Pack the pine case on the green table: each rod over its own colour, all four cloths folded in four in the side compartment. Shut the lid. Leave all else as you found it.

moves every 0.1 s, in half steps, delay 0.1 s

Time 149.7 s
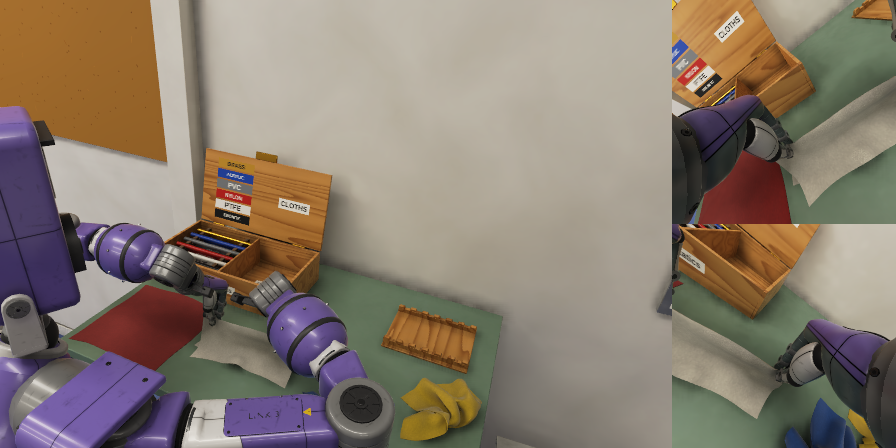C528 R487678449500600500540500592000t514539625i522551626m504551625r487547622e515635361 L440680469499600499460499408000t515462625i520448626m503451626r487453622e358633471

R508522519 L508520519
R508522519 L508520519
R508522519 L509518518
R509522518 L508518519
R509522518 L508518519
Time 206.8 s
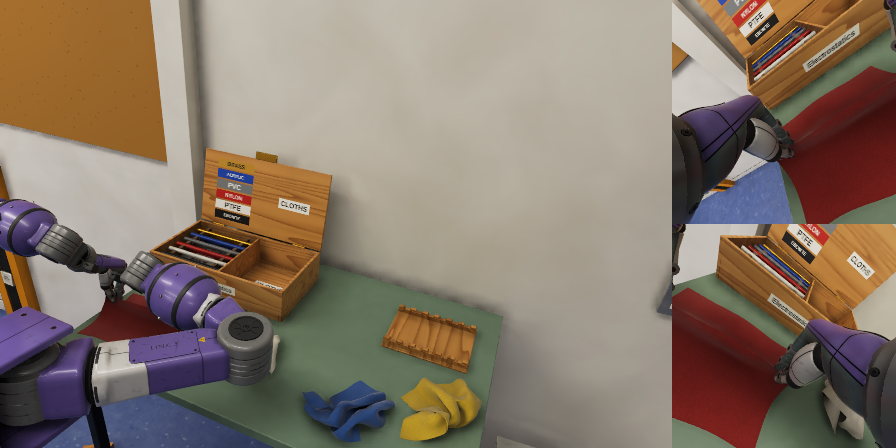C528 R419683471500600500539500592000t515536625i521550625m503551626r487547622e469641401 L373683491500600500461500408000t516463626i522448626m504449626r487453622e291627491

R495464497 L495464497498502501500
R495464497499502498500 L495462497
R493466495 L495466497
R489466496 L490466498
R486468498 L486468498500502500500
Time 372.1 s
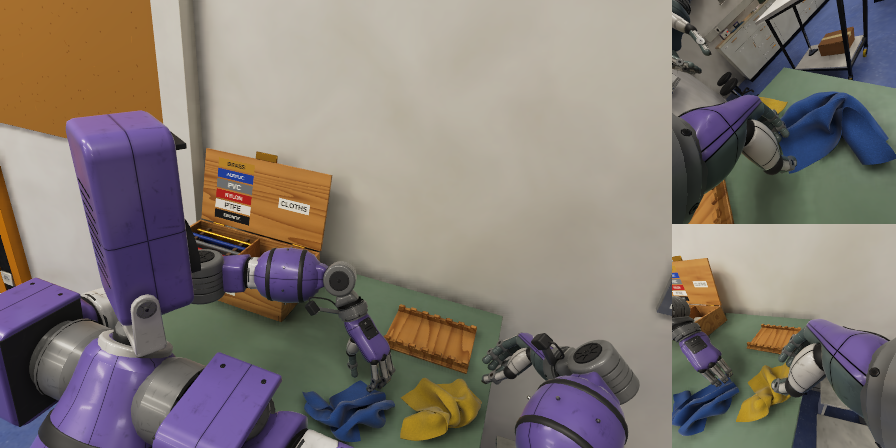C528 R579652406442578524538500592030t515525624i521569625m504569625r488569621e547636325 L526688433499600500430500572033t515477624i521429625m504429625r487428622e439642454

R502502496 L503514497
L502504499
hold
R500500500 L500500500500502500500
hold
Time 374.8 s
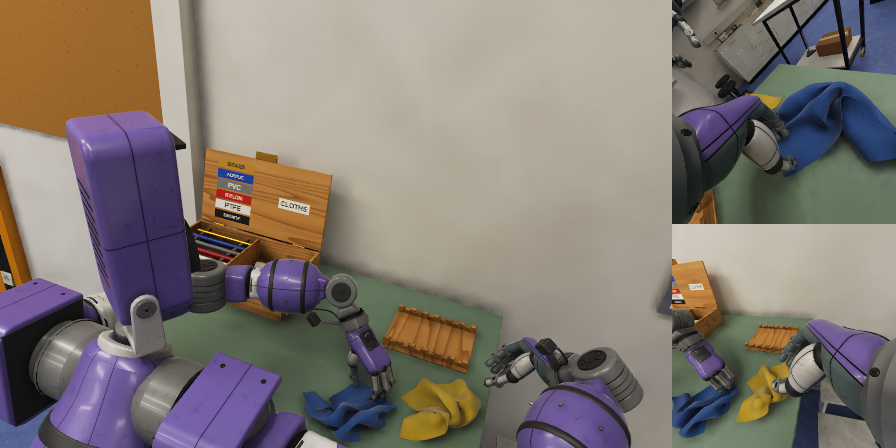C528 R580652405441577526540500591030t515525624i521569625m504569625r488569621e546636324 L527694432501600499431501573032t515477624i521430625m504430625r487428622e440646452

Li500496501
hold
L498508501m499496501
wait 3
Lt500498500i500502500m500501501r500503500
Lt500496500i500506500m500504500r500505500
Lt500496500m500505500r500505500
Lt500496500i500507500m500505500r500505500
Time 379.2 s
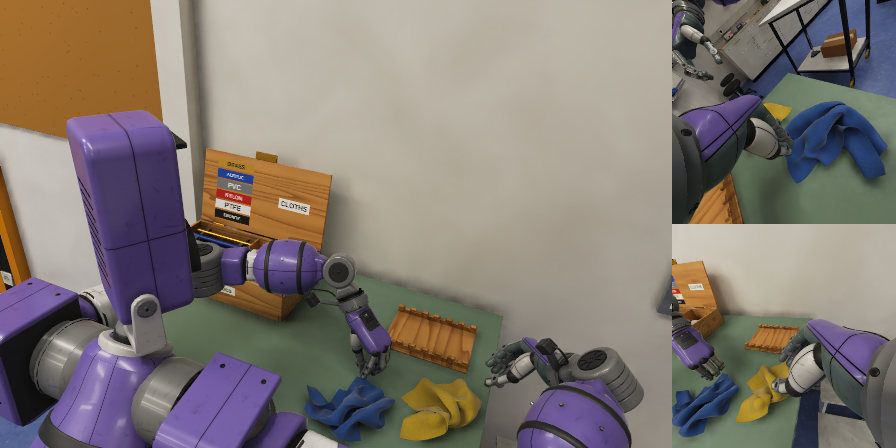C528 R580652405441577526541500591030t515525624i521569625m504569625r488569621e546636324 L526680432500600500428500570000t514458625i521449626m504450625r487451622e437636455

L490460500500490500500t501497499i500502499
L493470501500492500500
L496486501
Lt501497499
Lt501497499i500499500
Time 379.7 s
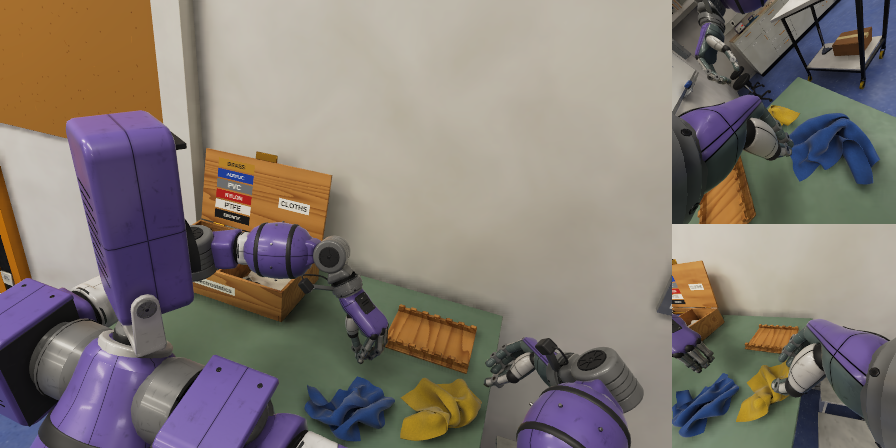C528 R580652405441577526540500591030t515525624i521569625m504569625r488569621e546637324 L523671432500600500422500563000t514459625i521451625m504450625r487449622e434629458

Lt501497499
Lt501497499
hold
hold
hold
hold
Li501498500
hold
Lt501497499
Li500497500
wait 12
Li501497500
hold
hold
Lt500498499
hold
hold
Lt501497499
Lt501496499i500498500
hold
hold
hold
hold
hold
Lt500497499
hold
hold
hold
hold
hold
L503504500500498500500t501499499i501492502m500498500r500498500
L507508502500496500500t501509500i502487502m500489501r500492500
L513514503500494500500t500521500i503476502m500479501r500481501
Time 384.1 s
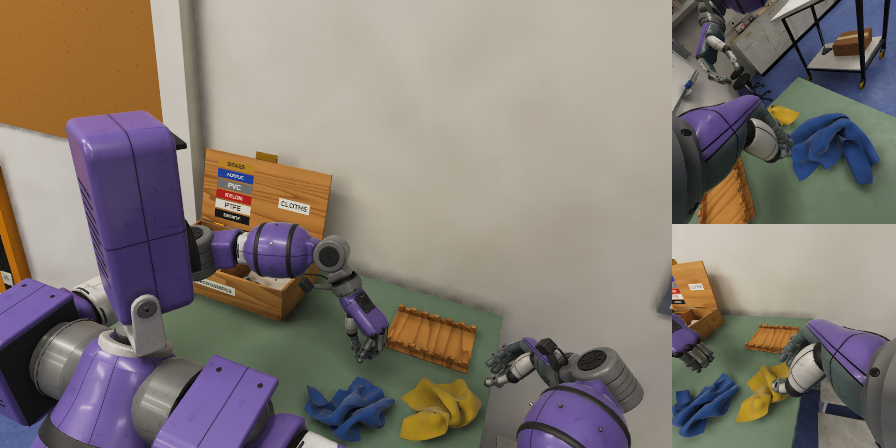C528 R580652405441577526540500591030t515525624i521569625m504569625r488569621e546637324 L523671433500600500422500563000t513460624i522451625m504450625r487449622e434629458

L517518505499492498500t500524500i501474500m500476501r500478500
L515520506499492498500t500517500i499481498m500485500r501484499
L514522504499492498500i498491498m500492499r501491499
L513524503500494500500t501502500
L510524502500496500500t501500500r500498500
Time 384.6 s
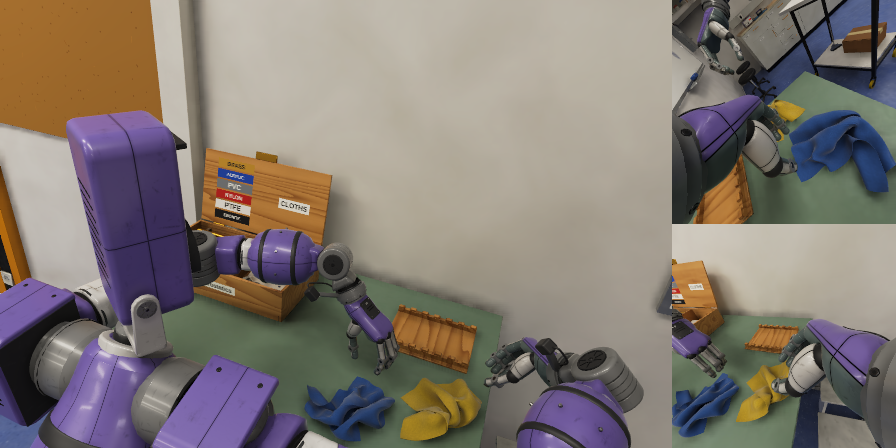C528 R580652405441577526540500591030t515525624i521569625m504569625r488569621e546637324 L527676434501600499418501557044t514484624i522423626m504425626r488425621e435632457

L505524503
L501526502500498500500i500501500
L500526500t501499500
L500526500e496508501
L500526500e496508501
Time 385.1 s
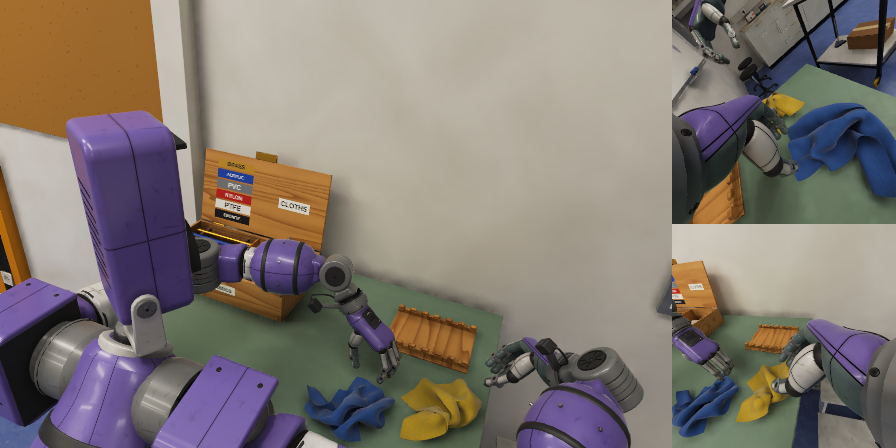C528 R580652405441577526540500591030t515525624i521569625m504569625r488569621e546637324 L529682434501600499417501555045t515484624i522423626m504424625r488423622e436636456

L500526500e500512500
L499526498e496514501
L502522499e497510500
L500518500
L500516500
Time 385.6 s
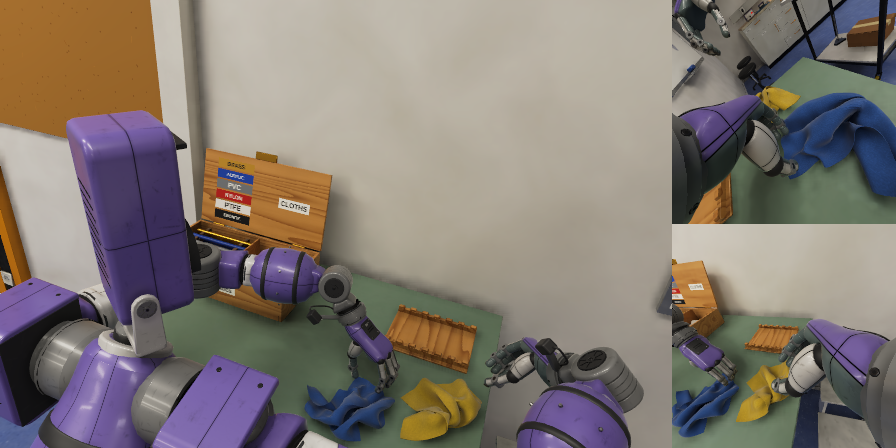C528 R580652405441577526540500591030t515525624i521569625m504569625r488569621e546637324 L529689434501600499417501555044t515483624i522423626m504424625r488423621e436639456

L500514500
L500510500
L500506500
hold
hold
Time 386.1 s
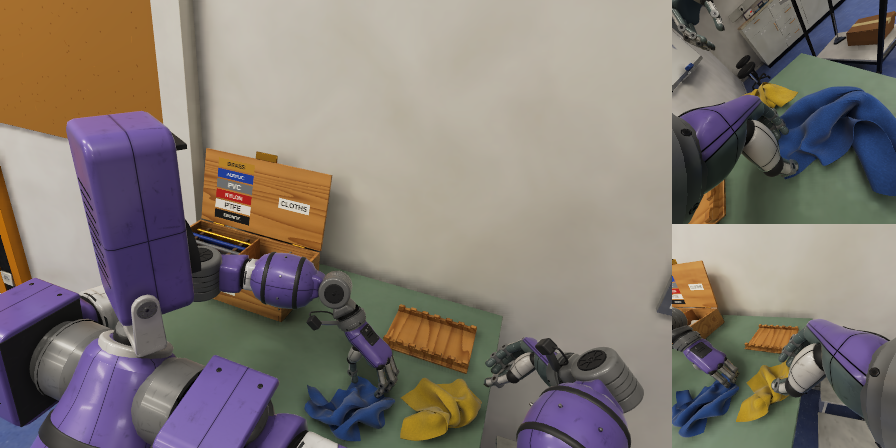C528 R580652405441577526541500591030t515525624i521569625m504569625r488569621e546637324 L529692434501600499417501555044t515483624i522423626m504424625r488423621e436641456

hold
hold
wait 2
L500504500
L500506500
L500508500
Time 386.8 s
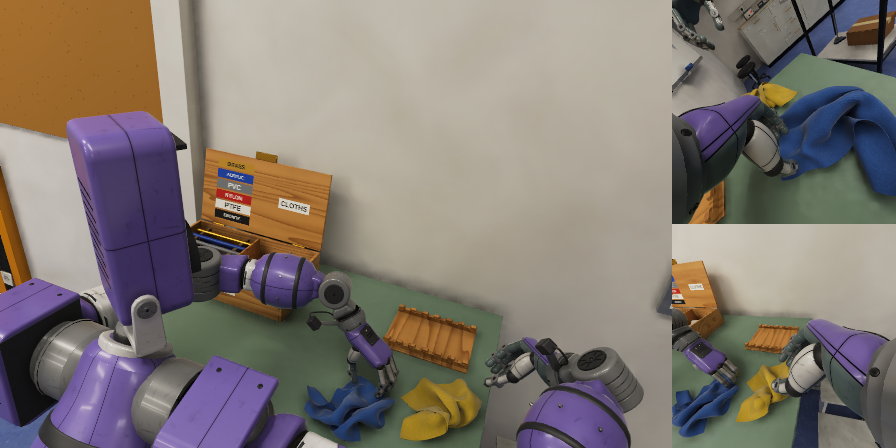C528 R580652405441577526540500591030t515525624i521569625m504569625r488569621e546637324 L529693434501600499417501555044t515483624i522423626m504424625r488423621e436641456

L500508500
L500508500i499500499
L500510500500500500500
Li499500500
Lt500499500
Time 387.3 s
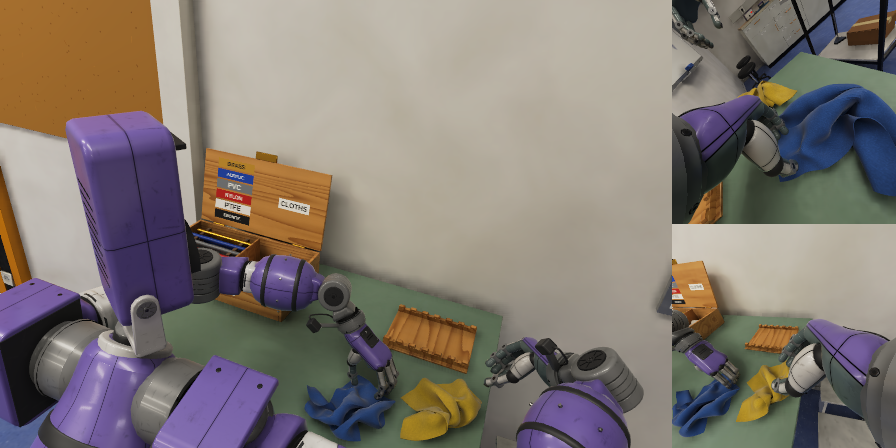C528 R580652405441577526540500591030t515525624i521569625m504569625r488569621e546637324 L529694434501600499417502555044t515483624i521424625m504424625r488423621e436642456

Lm500499501
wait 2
Li500499500
hold
Lm500498501
hold
Li500499501
Lt500495500i500504500m500504500r500504500
L498508501i500505500m500505500r500505500
Li500505500m500505500
L498508501t500496500i500505500m500505500r500505500
Lt500496500i500505500m500505500r500505500
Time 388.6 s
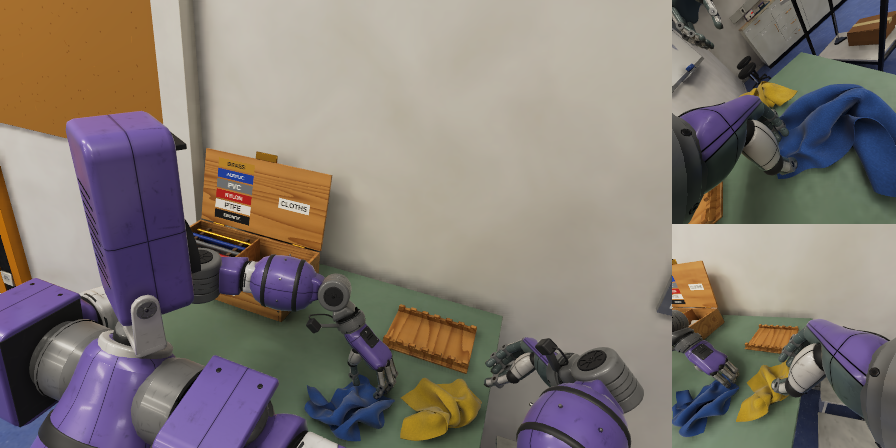C528 R580652405441577526541500591030t515525624i521569625m504569625r488569621e546637324 L529694434502600499417502555036t515479624i521428625m504429625r488428621e436642456

Lt500496500i500505500m500505500r500505500
Lt500496500i500505500m500505500r500505500
Lt500496500i500505500m500505500r500505500
Lt500496500i500506500m500505500r500505500
Lt500495500i500506500m500505500r500505500
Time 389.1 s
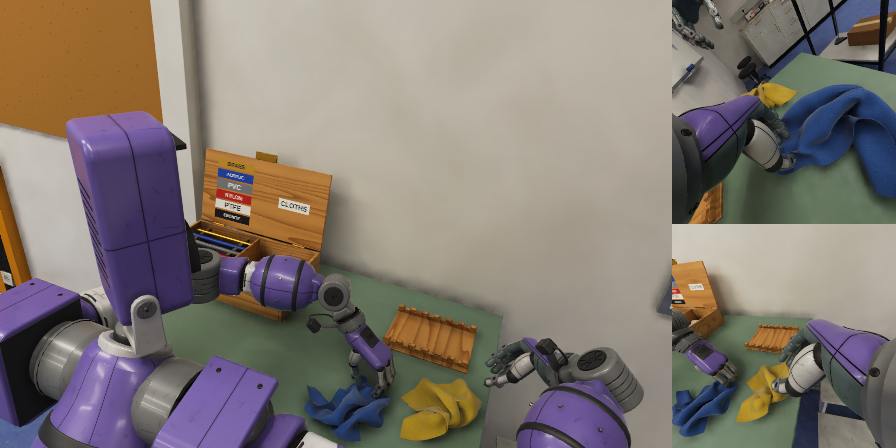C528 R580652405441577526540500591030t515525624i521569625m504569625r488569621e546637324 L529694434502600498417502555024t515474624i521433626m504436625r488436622e436642456

L498510501t500495500i500506500m500505500r500505500
Lt500495500i500506500m500505500r500505500
L497510503t500495500i500506500m500505500r500505500
Lt500495500i500506500m500505500r500505500
L497510503t500495500i500507500m500505500r500505500
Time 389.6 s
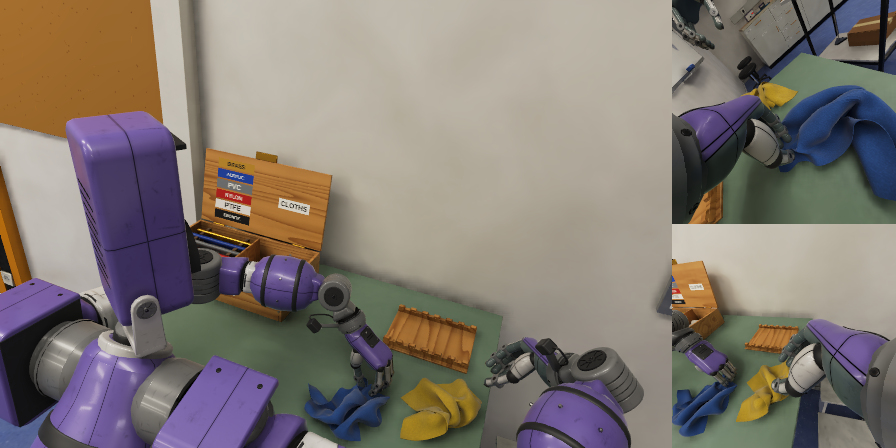C528 R580652405441577526540500591030t515525624i521569625m504569625r488569621e546637324 L529694434502600498417503555010t515467625i521441626m504444625r488444622e436642456

L497508503t500495500i500502499m500505500r500505500
Lt500494500m500505500r500505500
Lt500493500m500505500r500505500
Lt500492499m500506499r500504500
L498510501t501493498i500504500m500503499
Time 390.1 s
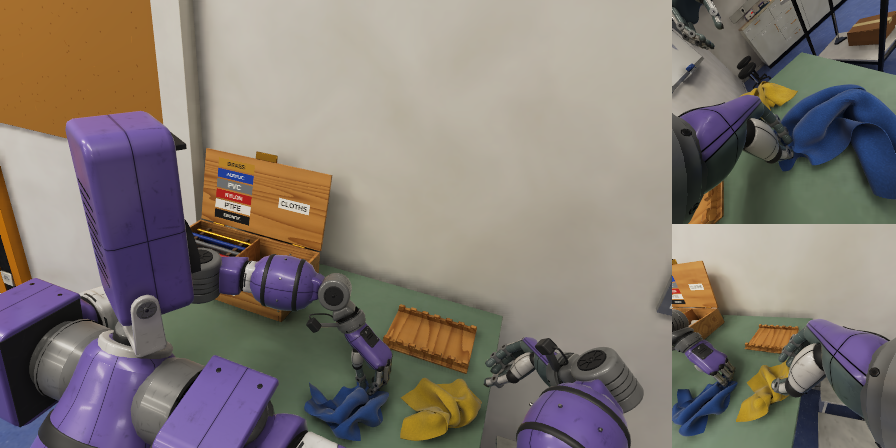C528 R580652405441577526540500591030t515525624i521569625m504569625r488569621e546637324 L529693434502600499417502555003t515463626i521443625m504449626r488451622e436642456

Lt501488496i499508499m501504498
L498510501t501485494i499510497m501505497
Lt501485495
L498508501
Lm501506498
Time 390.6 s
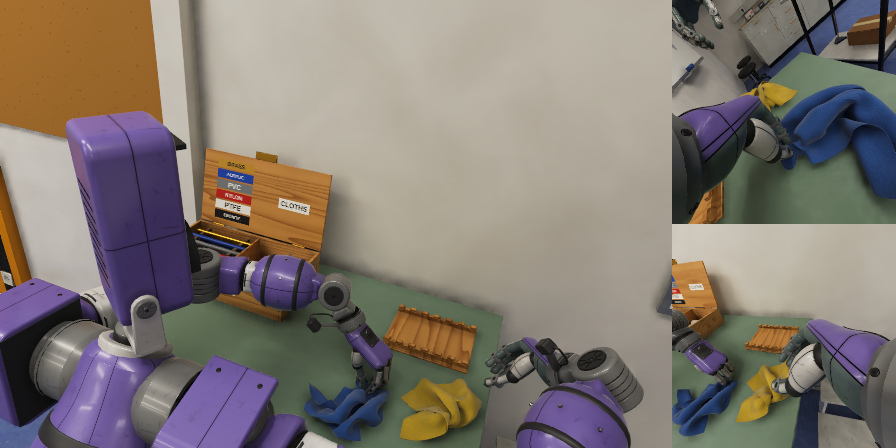C528 R580652405441577526540500591030t515525624i521569625m504569625r488569621e546637324 L529693434501600499417502555000t515462625i521445625m504449626r488453622e436642456

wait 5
L497506500
L497502500
L498496501i500506498
L500490500
L500484500
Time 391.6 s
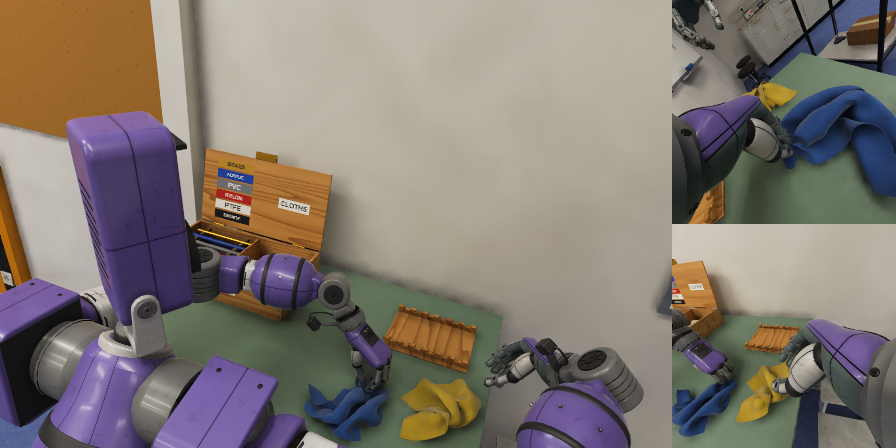C528 R580652405441577526540500591030t515525624i521569625m504569625r488569621e546637324 L529693434501600499417501555000t515461625i521447625m504448627r488453622e436641456

L499482498
L499482498
L500482500
L498478501
L497474500500498500500
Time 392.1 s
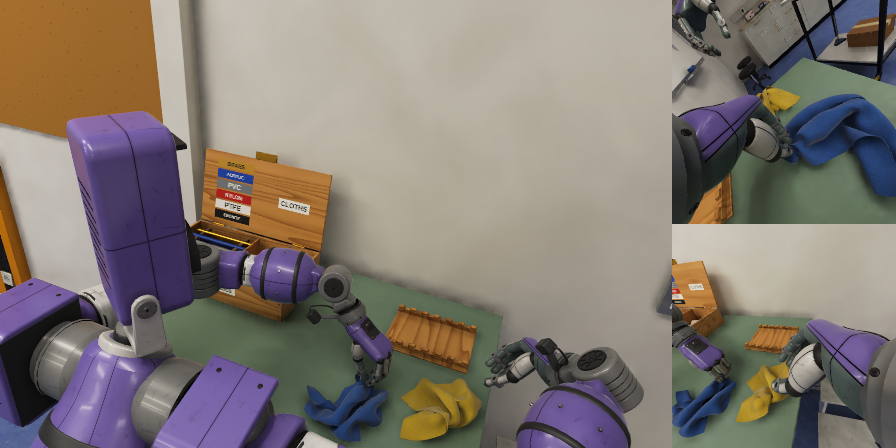C528 R580652405441577526540500591030t515525624i521569625m504569625r488569621e546637324 L528688434501600499417501555000t515460625i521447625m504449627r488453622e436639456

L495470497500496500500
L495466497501494502500
L493462495501494502500e493466503
L493462495500494500500
L493464495500496500500
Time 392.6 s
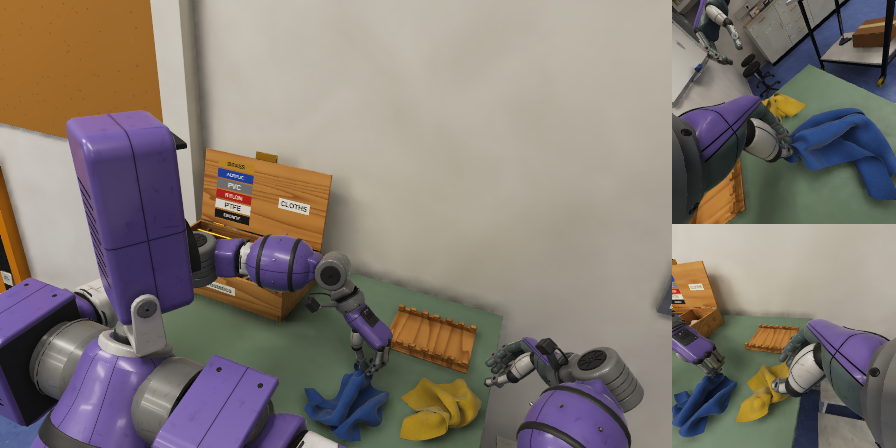C528 R580652405441577526540500591030t515525624i521569625m504569625r488569621e546637324 L527678433500600500414501552000t515460625i521447625m504449627r488453622e434633457

L493464498501496502500
L495470497501496502500
L496480498500496500500
L497488500
hold
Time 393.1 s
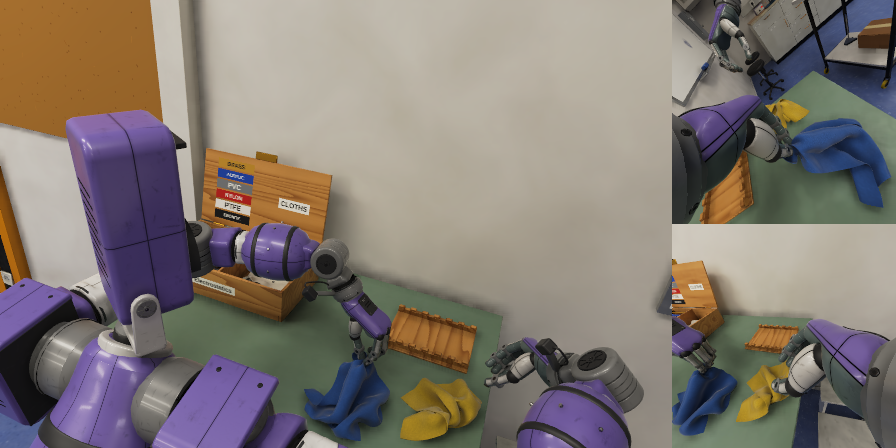C528 R580652405441577526540500591030t515525624i521569625m504569625r488569621e546637324 L525671432500600500412500548000t515460625i521447625m504449627r488453622e433627458

hold
hold
hold
hold
hold
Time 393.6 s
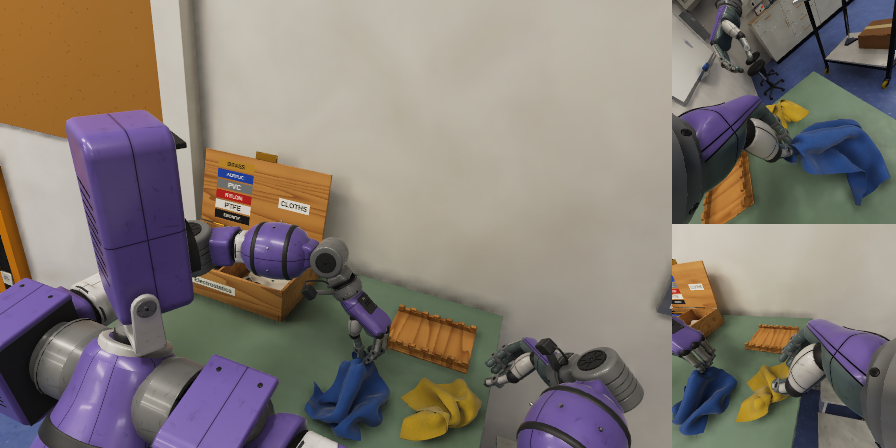C528 R580652405441577526540500591030t515525624i521569625m504569625r488569621e546637324 L525671432500600500412500548000t515460625i521447625m504449627r488453622e433627458

R498500501 L497490500500496500500
R496498501501500502500 L492476499500490500500
R494496502501502502500 L486462501499484498500
R491496502501504502500 L481452502499482498500e473458509
R490496503 L480448503499480498500e468454508
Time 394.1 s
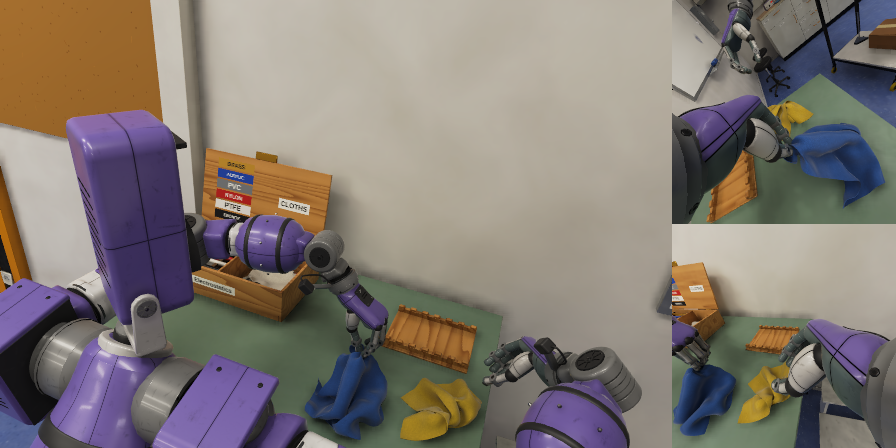C528 R579652406441576527541500591030t515525624i521569625m504569625r488569621e546637323 L523665432501600499409501541000t515460625i521447625m504449627r488453622e430624459

R493494503501502502500 L480448503499480498500e468454505
R493494503500504503500 L480448503499480496500
R490496503500504503500 L480446503500480497500
R490496503501502502500 L479448506499478498500
R489496506501502502500 L478450508499478498500
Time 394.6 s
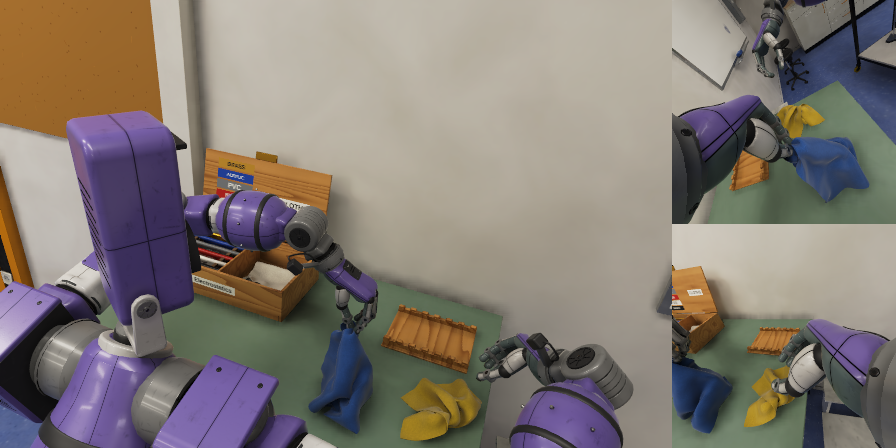C528 R576650407441575529544500590030t515525624i521569625m504569625r488569621e545637321 L518650433504600500403504523000t515460625i521447625m504449627r488453622e422611460

R483494511503504503500 L474450513499476498500
R476492514504506505500 L473450514500476497500e465456495
R470490514502506506500 L473452517500476497500e464456493
R470492517502506506500 L472454520500474497500e465460492
R471492518504506505500 L472458520500474497500
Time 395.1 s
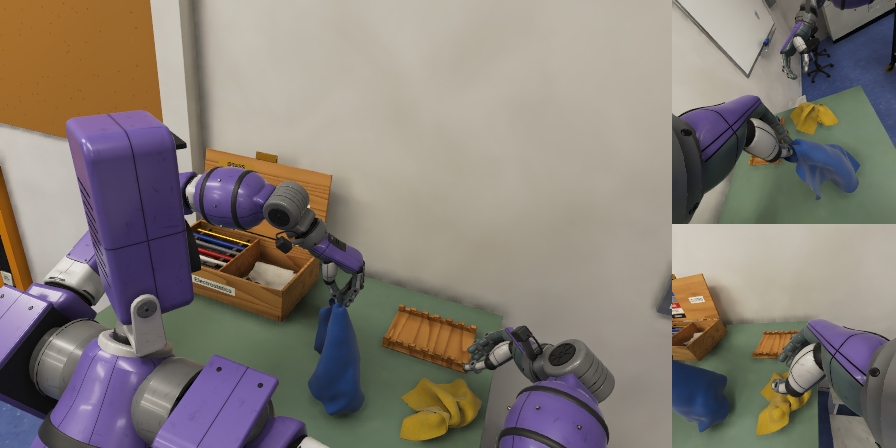C528 R570648410439572533548500588030t515525624i521569625m504569625r488569621e544638319 L511637437506600500400506500000t515460625i521447625m504449627r488453622e413600459

R470492517504506505500 L474458521500474497500e471476495
R471492515503506503500 L472456523500474497500e476486499
R470492517501506504500 L471456521502474499500e478494502
R470492517502506506500 L470458524502474499500e483498504
R470494517504506505500 L473462524502474499500e484498503
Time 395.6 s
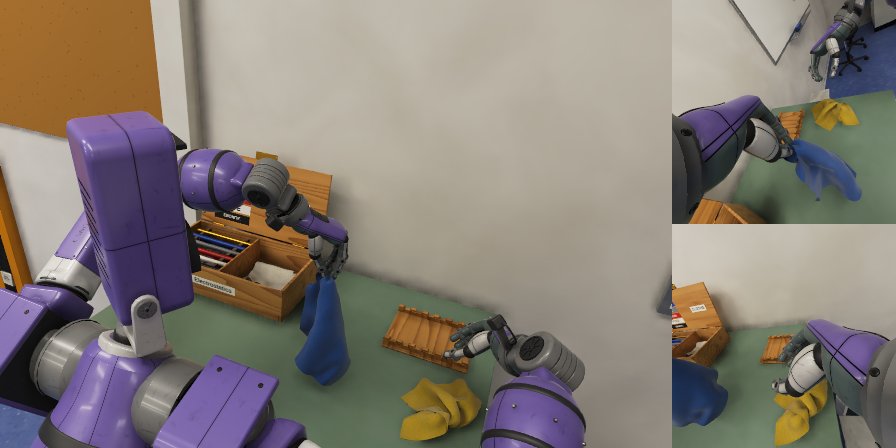C528 R562646415438569538553500585030t515525624i521569625m504569625r488569621e542639316 L503626443509600503403509476000t515460625i521447625m504449627r488453622e406595459

R467494519504506505500 L473464527502472499500e487498503
R462494520504508505500 L473466527502472499500e490500503
R459494523504508505500 L473472527500474500500e491504505
R456494522505508506500 L474474528500474500500e493504503
R456494522505506506500 L475476530502474499500e494502502
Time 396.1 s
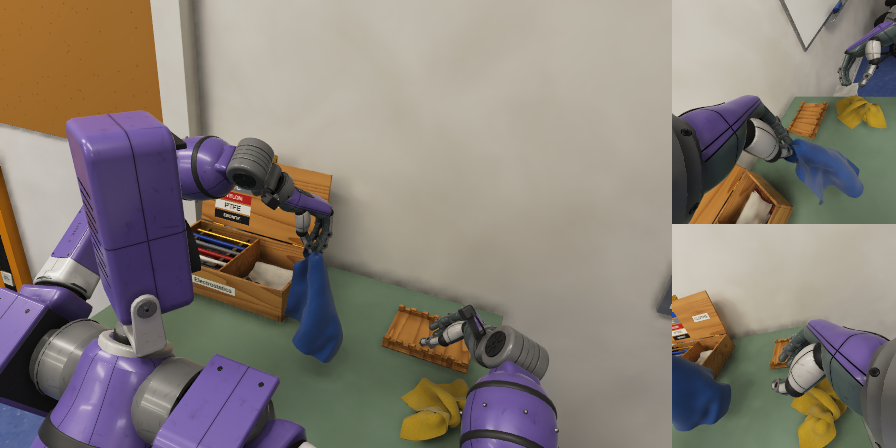C528 R552644421438565544558500581030t515525624i521569625m504569625r488569621e541639314 L496617450509599505412510453000t515460625i521447625m504449627r488453622e402595460

R456496522504506505500 L474476528502474499500e492496499
R455496524504508505500 L474476528502472499500e494496499
R458496524504508505500 L475478530502472499500e498500501
R459496523505506506500 L477480529502474499500e496496498
R459498523505506506500 L477480529503476500500
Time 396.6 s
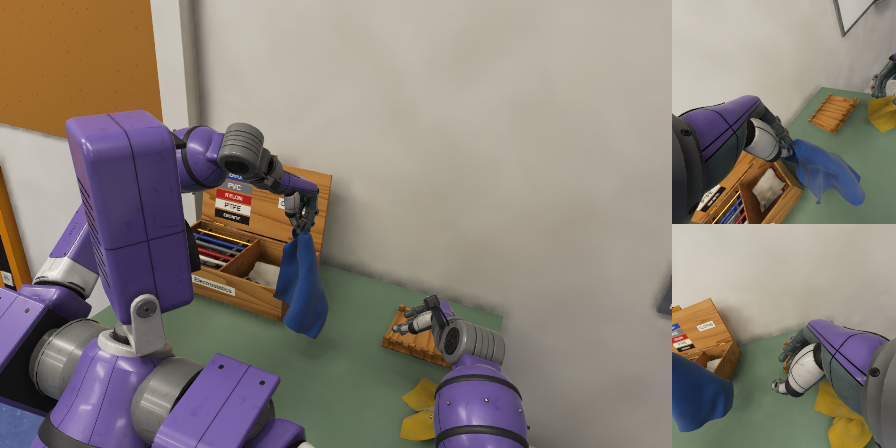C528 R541643427439560551564500577030t515525624i521569625m504569625r488569621e540638313 L489610459509599508428512432000t515460625i521447625m504449627r488453622e401595460

R467498516504506505500 L480482523503480500500
R476498512 L485486517502484499500
R487498506501502502500 L492494509
L498498501500498500500
R500500500
